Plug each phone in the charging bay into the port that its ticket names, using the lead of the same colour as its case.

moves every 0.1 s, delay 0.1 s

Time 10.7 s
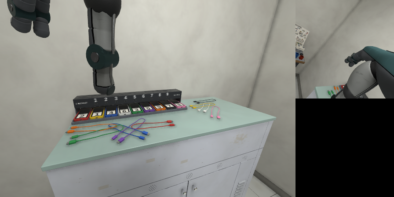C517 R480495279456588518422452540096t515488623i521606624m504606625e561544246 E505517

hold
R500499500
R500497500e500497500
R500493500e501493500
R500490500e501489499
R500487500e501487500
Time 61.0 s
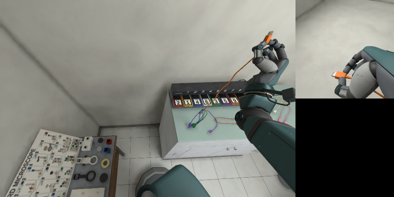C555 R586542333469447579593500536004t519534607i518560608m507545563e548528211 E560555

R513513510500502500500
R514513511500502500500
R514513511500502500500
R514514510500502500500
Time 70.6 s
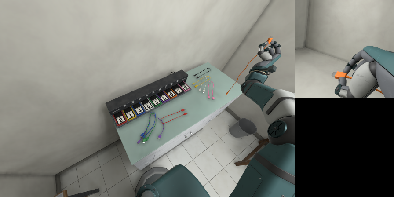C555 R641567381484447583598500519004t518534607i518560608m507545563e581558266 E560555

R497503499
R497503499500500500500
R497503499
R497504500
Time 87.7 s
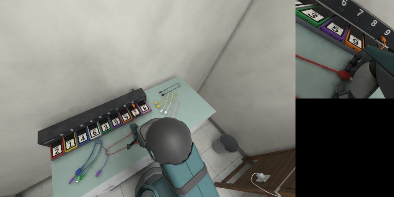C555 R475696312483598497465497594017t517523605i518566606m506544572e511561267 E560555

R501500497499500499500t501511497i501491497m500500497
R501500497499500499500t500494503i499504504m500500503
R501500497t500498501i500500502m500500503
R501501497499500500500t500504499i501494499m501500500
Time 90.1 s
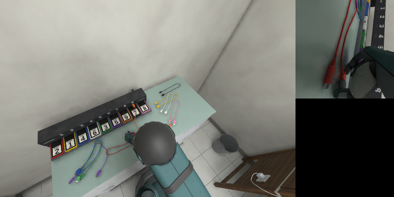C555 R475694313510567574401500513007t517529606i518558608m506544572e503568267 E560555

R501501500501500500500
hold
hold
hold
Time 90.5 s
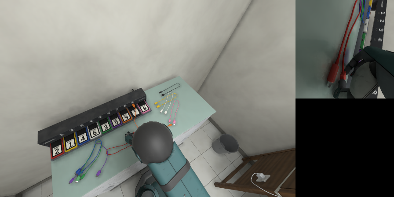C555 R475694313509565575401500512008t517529606i518559608m506544573e503569268 E560555

hold
hold
R501502500501501502500
R501502500502501504500t500502500i500498499
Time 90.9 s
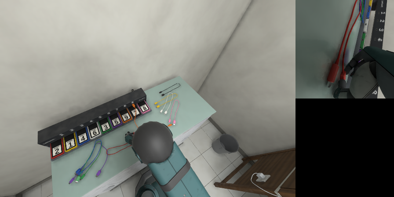C555 R475694313509565575401500513008t517529606i518559608m506544573e503569268 E560555

Rt501508497i502493496m500500499
Rt502515493i503486491m500500497
Rt503519490i504482488
R501501500m500500497
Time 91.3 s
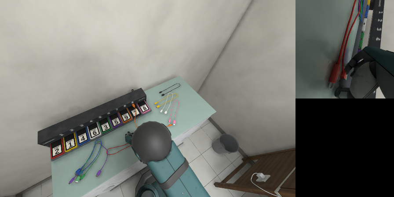C555 R475694313508564576401497513005t517531606i519558607m506544571e502570268 E560555

R500497501499500498500t503520489i504480487m500500497
R500491501498499497500m500500497
R500484501m500500497
R500480500499500499500
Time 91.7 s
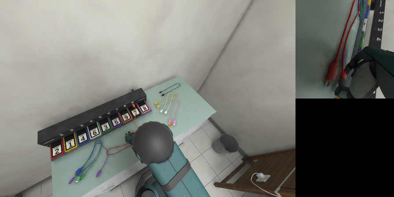C555 R475692313509565575401500513004t518532607i518558608m507544567e504566266 E560555

R500479500t502520487m500500497
R500481500
R500488500
Ri505479486m500501499
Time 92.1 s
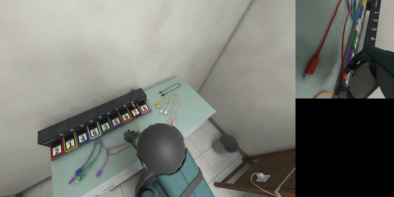C555 R475684313510566575401500512004t518532607i518558608m507544564e508559262 E560555

hold
hold
hold
hold
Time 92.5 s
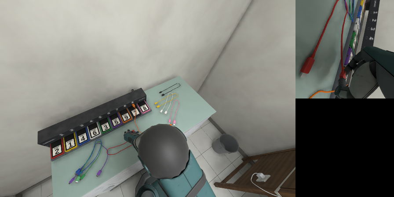C555 R475684313510566575401500513005t518532608i518558608m507545563e508559262 E560555

hold
R500498500501500500500
R499487503505498500500
R497473506511496500500
R496460509516495500500
R495451511520494500500
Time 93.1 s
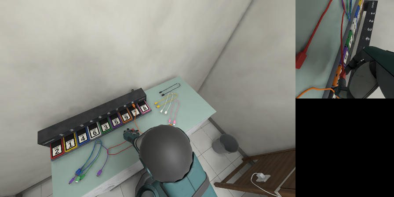C555 R474676315507557582400499509005t518532608i518558608m507545563e510554259 E560555

R495447512522495499500
R495447513523495499500
R495447513523497499500
R495447511523497499500
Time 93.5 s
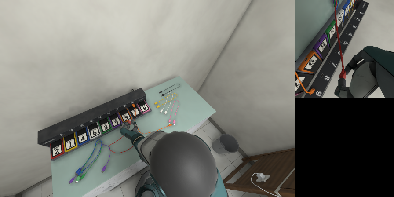C555 R472652321501529596400499501005t518532608i518558608m507545563e515547253 E560555

R496447509522498499500
R497446507521499500500
R498445505521500500500
R499446503521501500500
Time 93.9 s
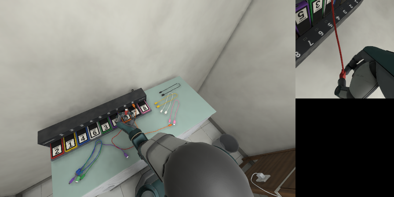C555 R470628325499498600400500499005t518532608i518558608m507545563e519542246 E560555

R499447503520501500500
R498449503518502500500
R499454503515502500500
R499462502512502501500
